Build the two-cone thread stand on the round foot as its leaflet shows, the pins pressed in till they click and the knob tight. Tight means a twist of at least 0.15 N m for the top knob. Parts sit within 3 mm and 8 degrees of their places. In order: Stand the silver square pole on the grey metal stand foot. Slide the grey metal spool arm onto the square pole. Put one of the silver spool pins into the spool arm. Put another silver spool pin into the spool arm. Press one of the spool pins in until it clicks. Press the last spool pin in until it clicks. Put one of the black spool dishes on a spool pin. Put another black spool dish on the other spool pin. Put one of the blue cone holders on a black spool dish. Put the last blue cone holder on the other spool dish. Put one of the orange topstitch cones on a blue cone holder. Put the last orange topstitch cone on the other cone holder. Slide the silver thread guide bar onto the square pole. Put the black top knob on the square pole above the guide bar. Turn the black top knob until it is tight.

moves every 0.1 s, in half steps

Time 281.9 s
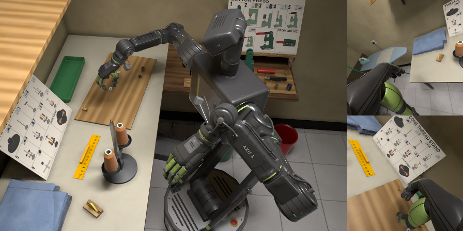C549 R431786544502600501404502470035t515522624i524572625m506572626r490540566l479539560e510747600 L517718385500600501589499546096t515512623i521394624m504394625r487393622l472396602e590705352

R496540597500528500500e555532499
R496538597499526502500
R494540596501528503500
R495540594502528501500
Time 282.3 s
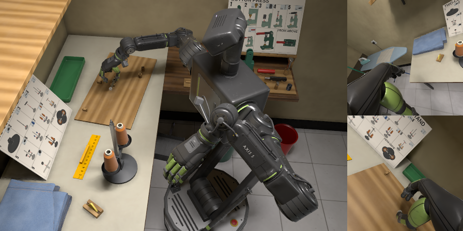C549 R429795566501600500400501491035t515522624i524572625m506572626r490540566l479539560e521755599 L517718385500600501589499546096t515512623i521394624m504394625r487393622l472396602e590705352

R495540594502528501500
R495540594499526502500e521512497
R494536590499526502500
R496534582502524501500
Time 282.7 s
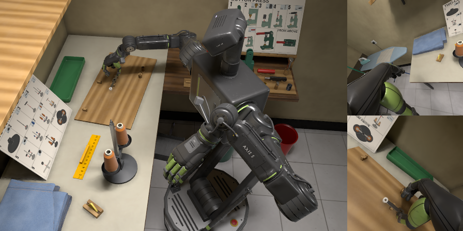C549 R427804586501600499401501511035t515522624i524572625m506572626r490540566l479539560e526758598 L517718386500600501589499546096t515512623i521394624m504394625r487393622l472396602e590705352

R496526562501518503500
R498518543501512503500
R499508522502508501500
hold
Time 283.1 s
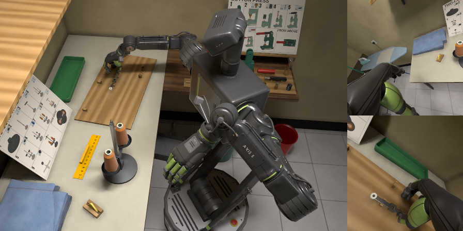C549 R426808594500600500402500519035t515522624i524572625m506572626r490540566l479539560e527760597 L517718386500600500589500546096t515512623i521394624m504394625r487393622l472396602e590705352

R501498498500500500500
hold
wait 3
R499496497
R500496496
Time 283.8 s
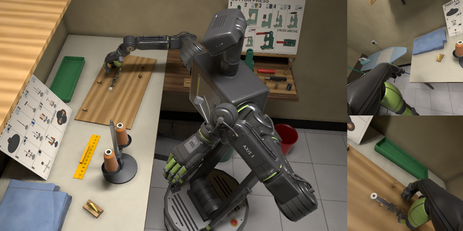C549 R426808594500600500402500519035t515522624i524572625m506572626r490540566l479539560e526760597 L517718386500600500589499546096t515512623i521394624m504394625r487393622l472396602e590705352

hold
hold
hold
R500518496
